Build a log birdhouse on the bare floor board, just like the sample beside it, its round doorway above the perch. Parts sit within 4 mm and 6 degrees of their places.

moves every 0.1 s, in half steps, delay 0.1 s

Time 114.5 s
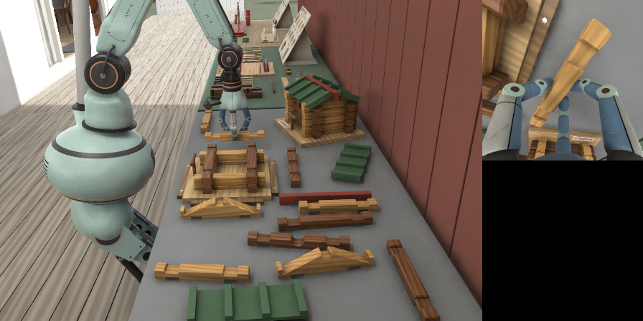C526 R488629579501600500502500600028t500474646i516512644m484512644e441493583

R493448409t500509497i498495499m502495499
R494468412496498502500
R495486417
R496500427497500501500
R496512449
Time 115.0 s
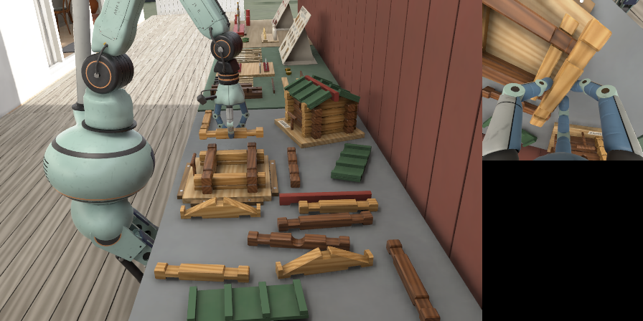C526 R486621556500600499501501600028t500474646i516512645m484512645e436490576

R497518472497500501500
R501512488
R501504496i498494498m502494498
hold
hold
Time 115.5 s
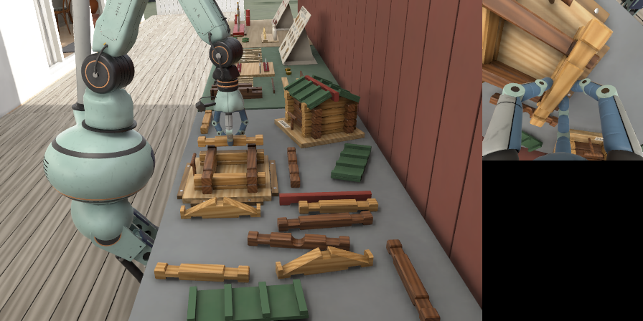C526 R486623552499600498501502600028t500474647i516512645m484512645e439492574

R502510501498500499500
R502520501
R502522501
R500520500
R500516500
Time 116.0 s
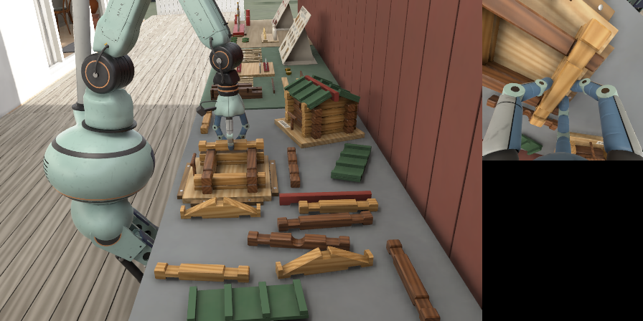C526 R486628552500600497501503600028t500474647i516512645m484511645e442493573

R500510500
Ri499494499m501494499
hold
hold
R500500500
hold
hold
hold
R500500500
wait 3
Rt500506498i499496499m500496499
R500502500t500502500i500499500m500499500
Rt500499500i501501500m499501500
R500504500t500497500i503502500m497502500
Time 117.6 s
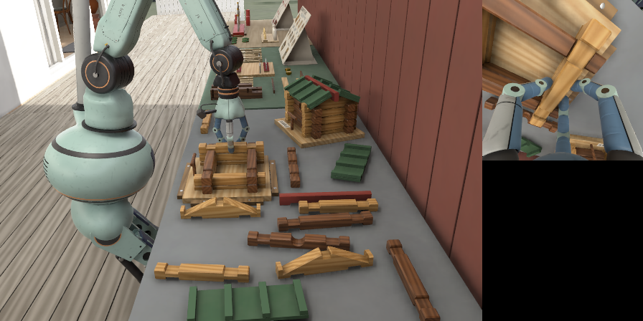C526 R486629552500600497501503600029t500473647i517512645m484512645e443494573

Rt500495499i506503500m493503500
Rt500495499i509503501m491503501
Rt500498500
Ri505501501m495501501
hold
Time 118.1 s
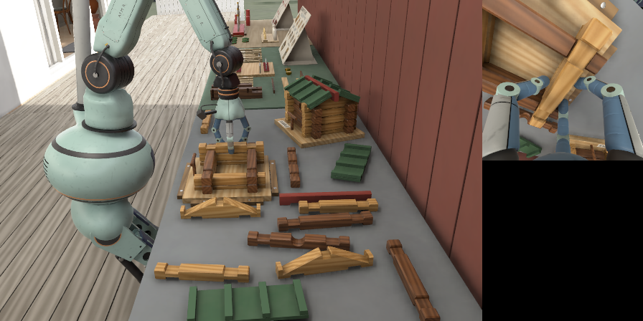C526 R486629552500600497501503600045t500468647i526516646m474515646e443494573

R500498500
Rm499500501
hold
hold
R500480500
R499462504500498500500
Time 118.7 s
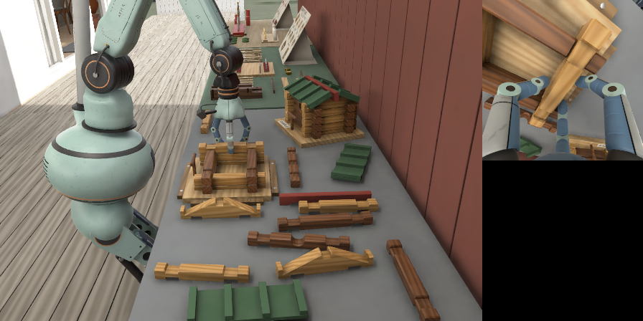C526 R486628552500600497501503600047t500468647i527516646m473516647e442493573

R494456516500492500500
R489462534500484500500t500498500i503501501m498501500
R480478566502470501500
R470496595501454503500
R465508611501446503500
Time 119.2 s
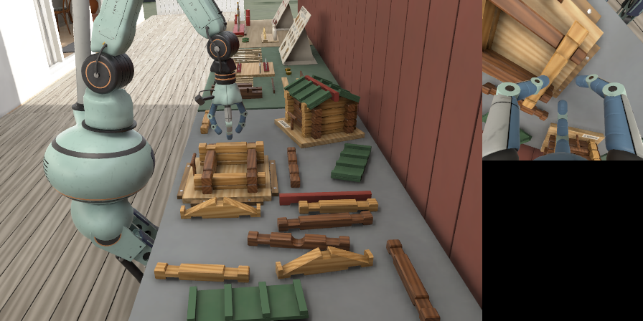C526 R482620566500600497478503598051t500466647i529516647m471516647e431488580

R463514617502444501500
R462516622503442502500
R461518623503440502500
R461518623504442501500
R460518622504442501500
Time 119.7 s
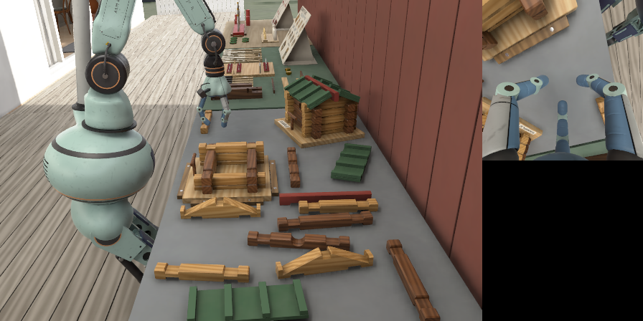C526 R472624598500600498431502572051t500466647i529516647m471517647e428488589

R461518620503442502500
R462518622503442502500
R462520622503442502500
R462522619504442501500
R467522603504450501500
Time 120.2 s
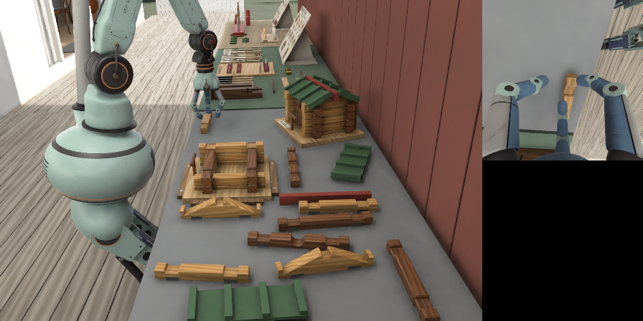C526 R463629628500600498405501530051t500466647i529516647m471517647e431491602

R472522585503460502500
R481518562502472501500
R488512540502482501500
R494504520
hold
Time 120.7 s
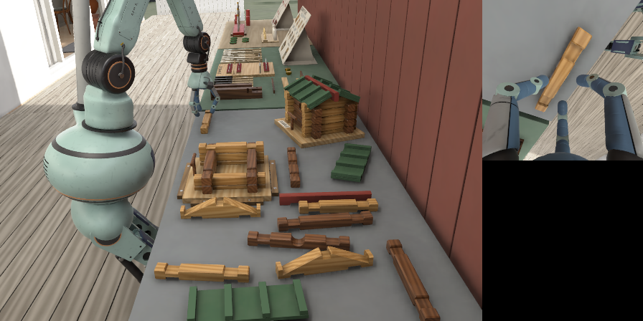C526 R457633645500600499400500501051t500466647i529516647m471517647e432495611

R500500500503500499500
hold
hold
R506514499
R508526498
